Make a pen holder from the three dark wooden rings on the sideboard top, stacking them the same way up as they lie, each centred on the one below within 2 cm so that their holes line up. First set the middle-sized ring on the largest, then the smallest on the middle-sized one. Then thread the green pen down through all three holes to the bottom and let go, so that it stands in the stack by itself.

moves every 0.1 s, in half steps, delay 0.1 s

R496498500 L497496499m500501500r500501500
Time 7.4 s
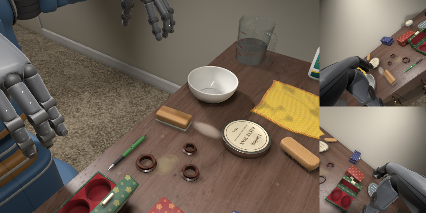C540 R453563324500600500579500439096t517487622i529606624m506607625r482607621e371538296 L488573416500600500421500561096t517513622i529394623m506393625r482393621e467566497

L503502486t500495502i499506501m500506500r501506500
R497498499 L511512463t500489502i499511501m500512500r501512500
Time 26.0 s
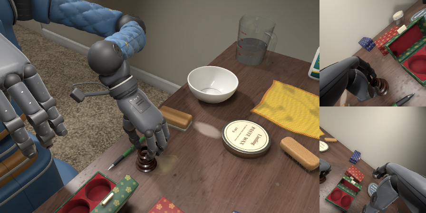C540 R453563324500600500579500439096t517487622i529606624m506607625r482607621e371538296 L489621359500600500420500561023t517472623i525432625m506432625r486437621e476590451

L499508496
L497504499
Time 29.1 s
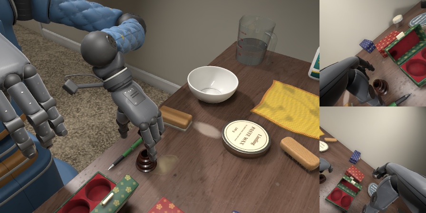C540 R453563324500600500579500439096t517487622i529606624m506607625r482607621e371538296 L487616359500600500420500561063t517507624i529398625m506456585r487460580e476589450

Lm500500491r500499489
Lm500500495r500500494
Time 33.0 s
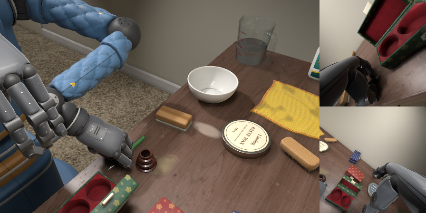C540 R453563324500600500579500439096t517487622i529606624m506607625r482607621e371538296 L473634362521594527408509538005t517469607i525439609m506456575r487460567e474583429

Lt500498501i500504501
Li500504501
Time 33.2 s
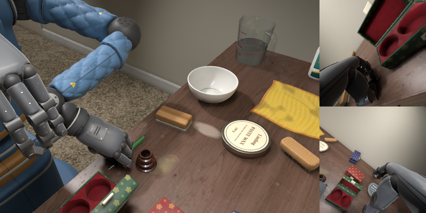C540 R453563324500600500579500439096t517487622i529606624m506607625r482607621e371538296 L473634362521594527408509538002t518467607i525442608m506456575r487460567e474583429

Lt500497500i500504500
L498500501t500496500i500505500
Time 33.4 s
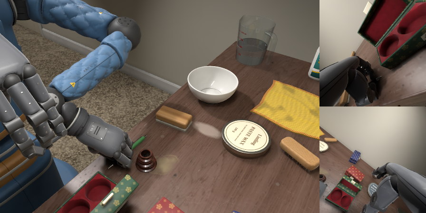C540 R453563324500600500579500439096t517487622i529606624m506607625r482607621e371538296 L473634362521594527408510538000t517466608i525444609m506456575r487460567e474583429

Lt500500499i500501500
Lt501498499i500502499m500500499r500500499
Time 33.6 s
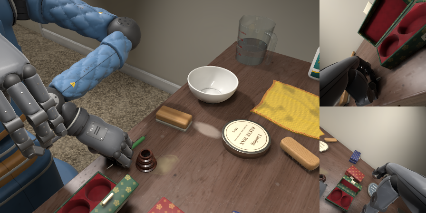C540 R453563324500600500579500439096t517487622i529606624m506607625r482607621e371538296 L473634362521594527408510538000t517466608i525445609m506456575r487460567e474583429

Lt501496497i500504497m500500497r500500497
Lt501496498
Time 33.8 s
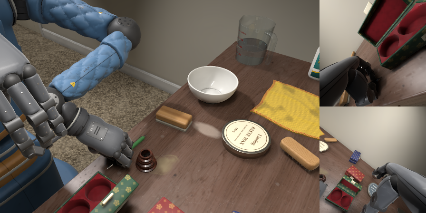C540 R453563324500600500579500439096t517487622i529606624m506607625r482607621e371538296 L473634362521594527408510538000t517466607i525445609m506456574r487460566e474583429

L498494501498500501500t501495498m500500497r500500497
L498478501m500500497r500500497
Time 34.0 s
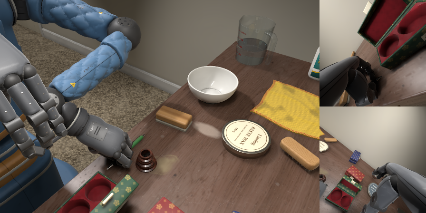C540 R453563324500600500579500439096t517487622i529606624m506607625r482607621e371538296 L473634362521594527408509538000t517465607i525446608m506456572r487460564e474583429

L499462503495500504500t500497500i500503499m500500497r500500497e509468505
L501452504485498510500t500499500i500502499m500500497r500500497e513458523
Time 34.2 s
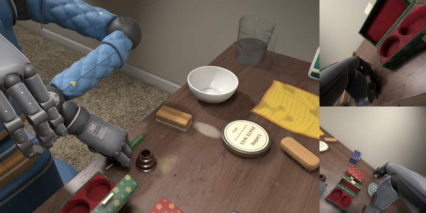C540 R453563324500600500579500439096t517487622i529606624m506607625r482607621e371538296 L473632362520594526408509538000t517465607i525445609m506456570r487460562e475580430

L503448503476498516500m500500497r500499498e516470541
L502446506473498519500m500500499
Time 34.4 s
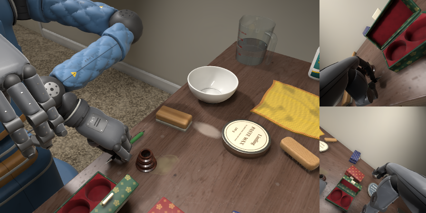C540 R453563324500600500579500439096t517487622i529606624m506607625r482607621e371538296 L473627362515597519407507537000t517465607i525445609m506456568r487459560e476576434

L504444505471498520500r500499501
L508442503470500521500
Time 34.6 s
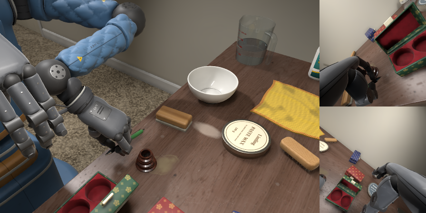C540 R453563324500600500579500439096t517487622i529606624m506607625r482607621e371538296 L474621362508599509407504536000t517466607i525445609m506456567r487459560e478575440

L508444503470500521500
L509448501470498521500
